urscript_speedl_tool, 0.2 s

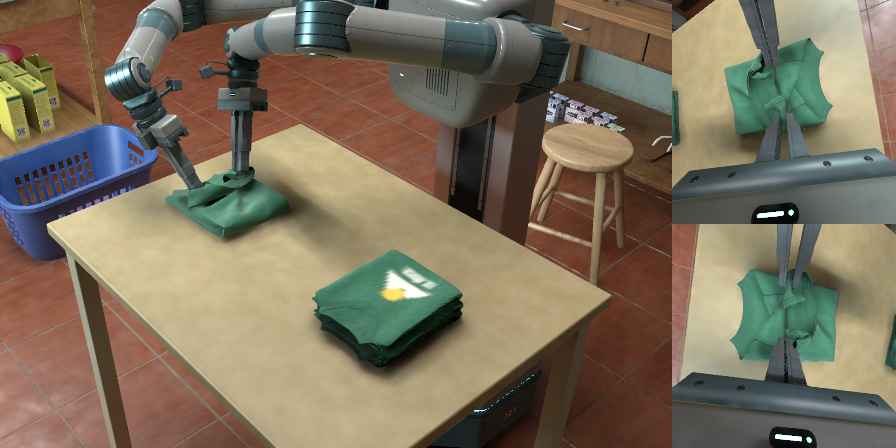R -288 882 1416, 43 90 -6, 62 -34 -71, 2. L -203 882 1501, -4 88 -47, -63 34 70, 12. Base. Camera 936, 0 57 82, 100 -1 0

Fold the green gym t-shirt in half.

speedl(in_tool([0.002, 0.002, -0.004, 0.01, -0.04, -0.01]), a=5) # right
rq_move(199) # right
speedl(in_tool([0.000, 0.000, 0.000, 0.00, 0.00, 0.00]), a=5) # left
rq_move(199) # left
set_base([0.000, 0.000, 0.00])
